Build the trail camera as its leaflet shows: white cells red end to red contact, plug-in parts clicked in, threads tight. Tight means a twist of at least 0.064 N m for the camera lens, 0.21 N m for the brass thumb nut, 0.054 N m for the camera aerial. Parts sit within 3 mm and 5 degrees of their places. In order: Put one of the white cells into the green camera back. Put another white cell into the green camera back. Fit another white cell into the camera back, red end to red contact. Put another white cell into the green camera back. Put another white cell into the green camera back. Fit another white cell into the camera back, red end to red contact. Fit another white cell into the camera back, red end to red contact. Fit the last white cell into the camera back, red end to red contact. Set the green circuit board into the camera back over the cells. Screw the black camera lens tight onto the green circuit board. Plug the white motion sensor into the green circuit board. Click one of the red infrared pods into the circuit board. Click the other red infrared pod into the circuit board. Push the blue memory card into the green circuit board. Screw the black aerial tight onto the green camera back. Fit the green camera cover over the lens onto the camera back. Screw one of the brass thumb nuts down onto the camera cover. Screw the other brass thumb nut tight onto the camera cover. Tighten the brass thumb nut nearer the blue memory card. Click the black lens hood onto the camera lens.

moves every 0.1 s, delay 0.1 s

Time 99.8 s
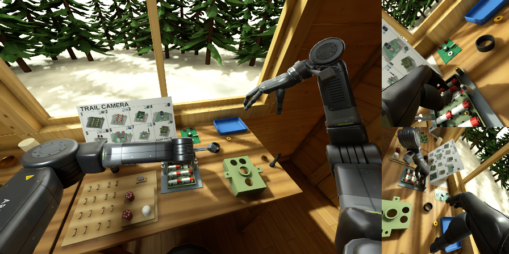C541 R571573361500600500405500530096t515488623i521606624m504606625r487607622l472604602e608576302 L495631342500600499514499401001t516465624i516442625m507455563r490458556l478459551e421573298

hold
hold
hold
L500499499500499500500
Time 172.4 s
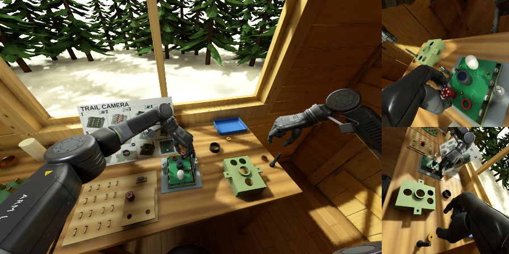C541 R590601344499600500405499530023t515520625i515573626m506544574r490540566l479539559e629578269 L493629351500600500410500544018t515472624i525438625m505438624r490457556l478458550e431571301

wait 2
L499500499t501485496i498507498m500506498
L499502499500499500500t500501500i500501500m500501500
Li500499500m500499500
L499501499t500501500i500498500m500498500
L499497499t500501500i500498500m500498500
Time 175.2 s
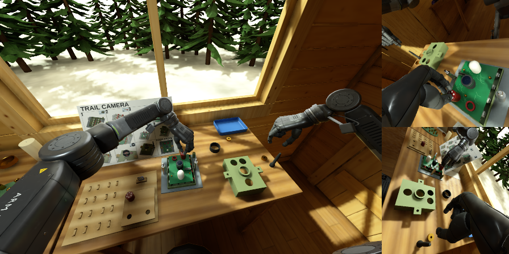C541 R590601343499600500405499530023t515520625i515573626m506544574r490540566l479539559e629578268 L493623351500600500410500544003t515463625i524445626m506445626r490459566l479461559e431569301

L499504499t500495499i499504499r500500499
L499505499t501491497i499505498m500505498r500500498l500499499
L499505499r500500497l501500497
L500506499t501488495i498506497m499506497r500500497l501500497
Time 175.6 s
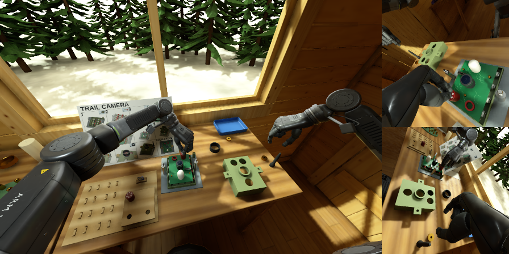C541 R590601343499600500405499530023t515520625i515573626m506544574r490540566l479539559e629578269 L493624351500600500410500544000t515458624i524450626m506449625r490459566l479461559e431569301

L500508498t501485494i498507497m499507496r500500497l501500497
L500510498t502483493i497508497m499507496r500500497
L500512499i498508497r500500497l500500498
L500515499r500500497l500500498
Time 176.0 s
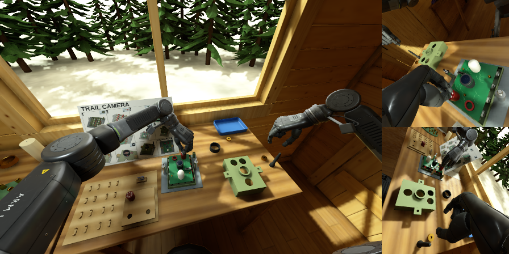C541 R590601344499600500405499530023t515520625i515573626m506544574r490540566l479539559e629578269 L493625351500600500410500544000t515457624i524450625m506451624r490460562l479461555e431570302

L500517499t502484494l500499498
L499519499r500499497l500499498
L499521498
L499500501500500500500
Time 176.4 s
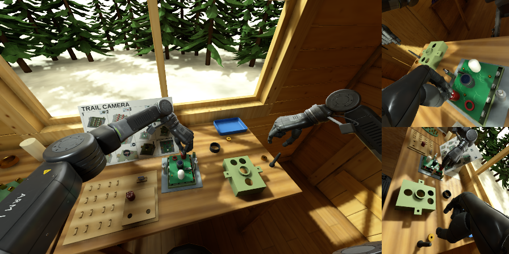C541 R590601344499600501405499530023t515520625i515573626m506544574r490540566l479539559e629578270 L493625352500600500410500544000t516457624i524451625m506451624r490459558l479460553e432570302

R499500502 Lt501485494i498506497m500505497r499499499l500499499
hold
Lr500499499
Lt501485494i497507497m499507497r500499499l500499500
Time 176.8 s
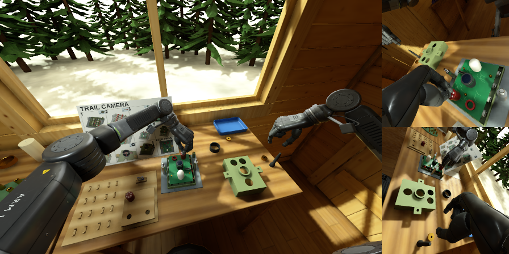C541 R590602343499600500405499530023t515520625i515573626m506544574r490540566l479539559e629578268 L493625351500600500410500544000t515456624i525451625m507450624r490458557l478459551e431570301

hold
hold
L499496500t501491496i498503499m499502498r500500501l500500501
L499490500t500506500i501492501m500490500r500501502l500500503
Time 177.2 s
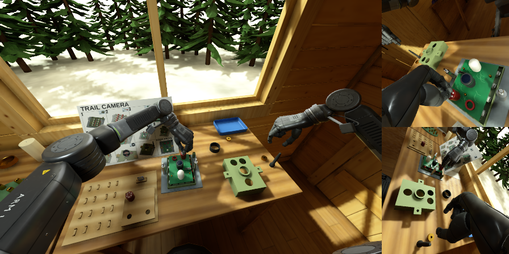C541 R590601344499600500405499530023t515520625i515573626m506544574r490540566l479539559e629578269 L493625351500600500410500544000t515456624i524450625m506451625r490457556l478458551e431570301

L494482494500496500500t500520501i502479501m501479501r500501505l501502506
L485477486500491500500t500524501i501482500m500482500r500502508l501503507
L472482477500486500500i499485499m500486500l501502504e445489485
L463490468500481500500r500501504l500501502e433491475
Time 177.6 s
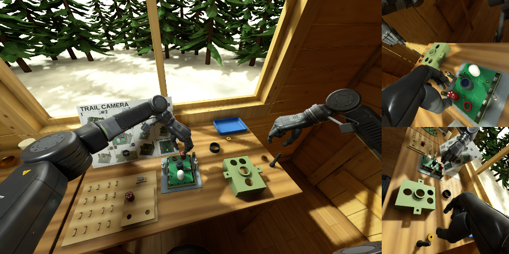C541 R590602343499600500405499530023t515520625i515573626m506544574r490540566l479539559e629578268 L489618348500600500407500536029t515475624i525431626m506431625r490460563l479461558e423568300

L457498462500477500500l500500501e429495465
L455504458500474499500e431496456
L454506457500473499500e437495449
L454506456499472500500e443492444
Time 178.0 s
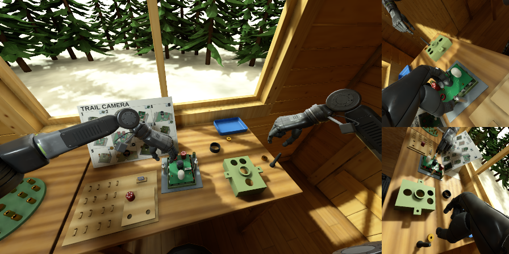C541 R590601344499600500405499530023t515520625i515573626m506544574r490540566l479539559e629578269 L471618333500600501400500501039t515480624i524426625m506426625r490460566l478461559e394565286

L453507456499472500500e451494440
L454508457499473499500e458496436
L458510461499476499500e468496440
L463516466499480500500
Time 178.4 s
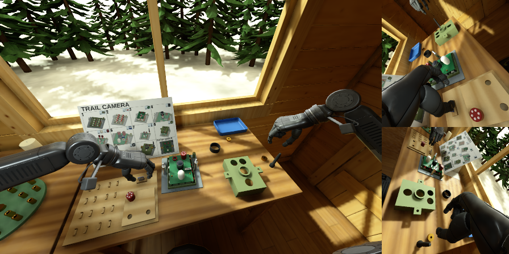C541 R590602344499600500405499530023t515520625i515573626m506544574r490540566l479539559e629578269 L452621315500600501408501462039t515480624i524426625m506426625r490460566l478461560e372562261

L473518476500486501500
L485521487499491500500
L494517495499496500500
L498509500
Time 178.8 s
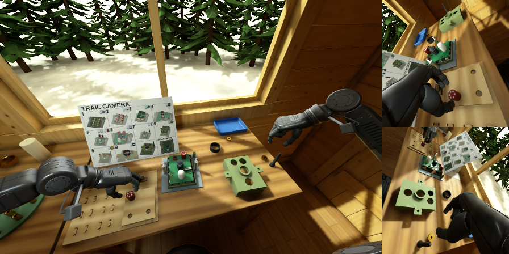C541 R590601344499600500405499530023t515520625i515573626m506544574r490540566l479539559e630578269 L442629307501600500417501445039t515480624i524426625m506426625r490460566l478461560e366563244

hold
hold
hold
L500505500
L501511500
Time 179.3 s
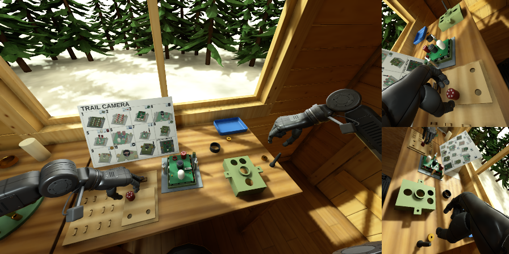C541 R590601344499600500405499530023t515520625i515573626m506544574r490540566l479539559e630578269 L442630307500600500417500445039t515480624i524426625m506426625r490460566l478461560e366564244

L501514500
L500512500
L499508500
hold
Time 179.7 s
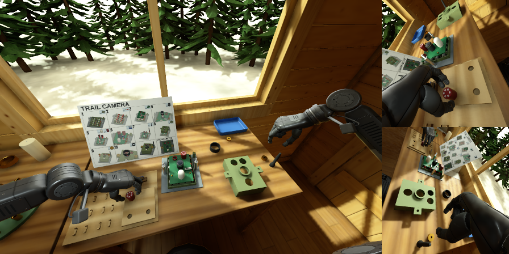C541 R590601344499600500405499530023t515520625i515573626m506544574r490540566l479539559e630578269 L443635307500600500417500445039t515480624i524426625m506426625r490460566l478461560e366566245

hold
hold
L499499500500499500500t500495500i500504500m500505500
hold
Lt500495500i500504500m500505500
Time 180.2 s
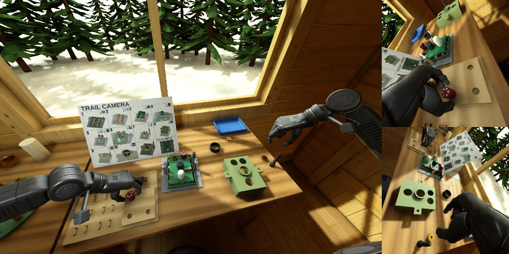C541 R590601344499600500405499530023t515520625i515573626m506544574r490540566l479539559e630578269 L443636307500600500417500444034t515478624i524428625m506429625r490460566l478461560e366566245

Lt500496500i500504500m500505500
Lt500497500i500504500m500505500
Lt500497500i500504500m500505500
Lt500496500i500504500m500505500
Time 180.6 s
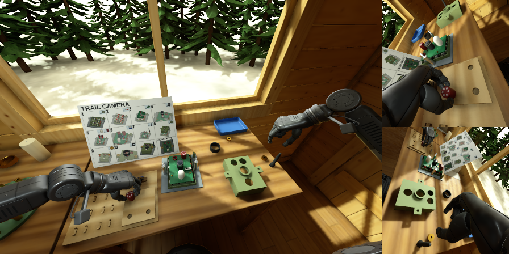C541 R590601344499600500405499530023t515520625i515573626m506544574r490540566l479539559e630578269 L443636307500600500417500444024t516474624i524433625m506435625r490460566l478461560e366566245

Lt499501500i500504500m500499500
Lt500499500i499500500m500501500
Lt501488497i499504499m500506498r500500499l501500499
Lt502478494i499508498m499511496r500500497l501500497
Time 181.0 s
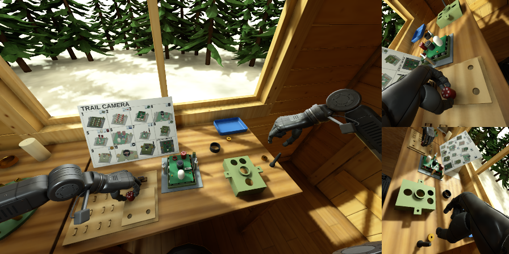C541 R590601344499600500405499530023t515520625i515573626m506544574r490540566l479539559e630578269 L442636307500600500417500444023t515474625i523435625m506436626r490460566l478461560e366566245

Lt502478493i499510497
Lm499511495r500500497l501500497
Li498511496m500512495r500500497
L500498500t501480494r500500497l501499498
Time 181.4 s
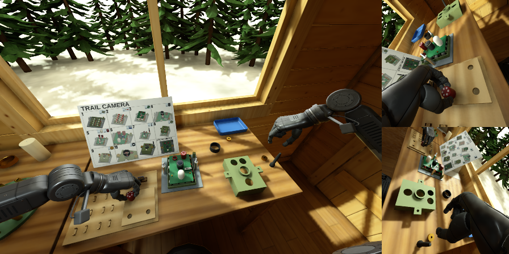C541 R590601344499600500405499530023t515520625i515573626m506544574r490540566l479539559e630578269 L442636307500600500417500444019t516471624i524436625m506437625r490460562l479461556e366566245

L500493500i499510497r500500497l500500498
L500486500
L502476503500498500500t501479493m500511496r500499497l500500498
L507467508500494500500
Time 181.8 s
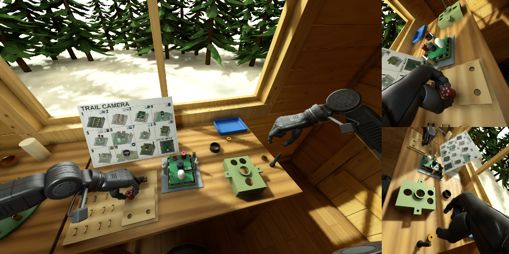C541 R590601344499600500405499530023t515520625i515573626m506544574r490540566l479539559e630578269 L443632307500600500417500444019t516471624i524437625m506437625r490460559l479461554e366565244

L517465519500490500500e507486523
L527467531500485500500r499499499l500499499
L535474539500482500500
L539480543500481500500
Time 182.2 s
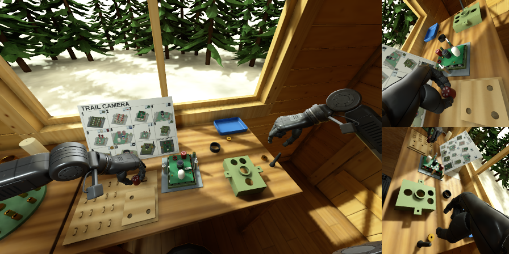C541 R590601344499600500405499530023t515520625i515573626m506544574r490540566l479539559e630578269 L452618317500600500428500430019t516471624i524436625m507437626r490459557l479460552e369560253

L540486544500480500500t501478493i498510497m499512495r500498499l500499499
L540490544501480500500t502475491i498512496m499514494
L540496544501480500500t502472490i497513496m499515493
L539503542501481499500t502471489i497514495e547503543
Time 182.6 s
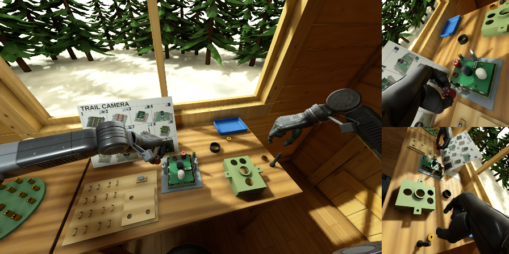C541 R590601344499600500405499530023t515520625i515573626m506544574r490540566l479539559e629578269 L469613335499600500451500413019t516471624i524437625m507437626r490457556l478459551e383559276

L531516535500484500500e542509533
L521526525500488500500e534514523
L511529513501493500500
L503525504501497500500
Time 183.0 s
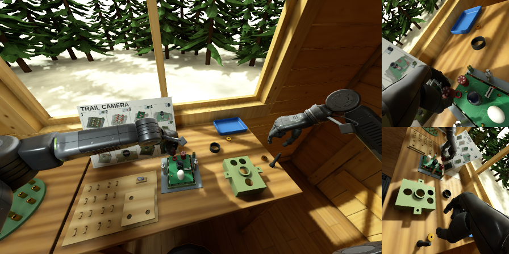C541 R590602344499600500405499530023t515520625i515573626m506544574r490540566l479539559e629578269 L480619348500600499469499405019t516471624i523436625m507437626r490457556l478459551e401562291

L499514499t502474491i498512496m499514494
Lt501480493i499510497m499511495l500499500
hold
hold
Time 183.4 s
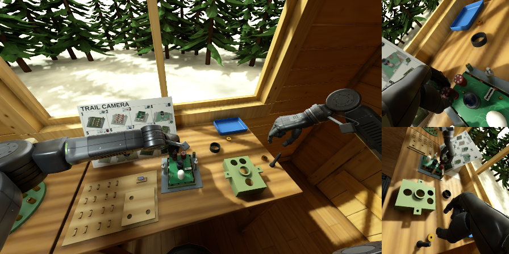C541 R590601344499600500405499530023t515520625i515573626m506544574r490540566l479539559e629578269 L482626350500600500472500404019t516471624i524437625m507437626r490457556l478458551e403566292

L499500499
L499501499
L499502498
L499504498
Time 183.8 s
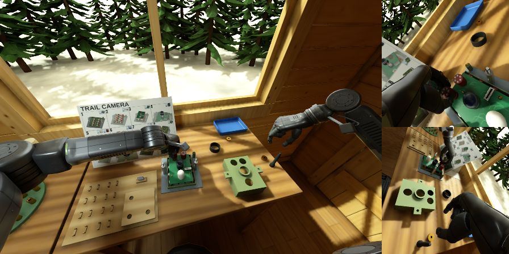C541 R590601344499600500405499530023t515520625i515573626m506544574r490540566l479539559e629578269 L482626349500600500471500404019t516471624i524437625m507437625r490457556l478458551e403567292

L499505499
L499505500
L500504499
L499504499
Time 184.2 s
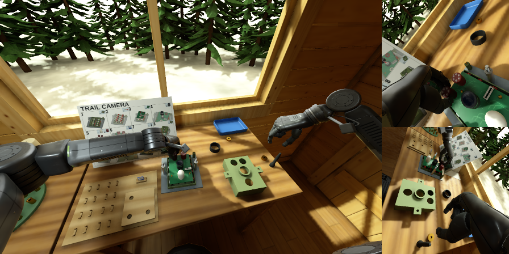C541 R590601344499600500405499530023t515520625i515573626m506544574r490540566l479539559e629578269 L482629349500600500471500404019t516471624i524437625m507437625r490457556l478458551e403568292

L499505499
L499507499t501476492i498510497m499512495
L499499499t502472490i498512496m499514494
hold
